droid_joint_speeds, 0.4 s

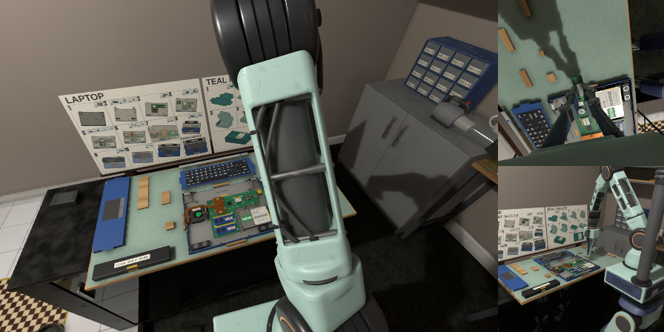R joints -17 31 -31 118 26 37 56, 448 -69 77, 0 -1 -100, -100 -5 0, 11. Torso joints 409. Base. Camera -2 117 686, 68 -16 -72, -23 -97 0

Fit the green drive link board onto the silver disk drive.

[-0.42, -0.14, 0.01, 0.27, -0.02, -0.16, 0.38, 0.95, 0.000, 0.000, 0.000, 0.000]
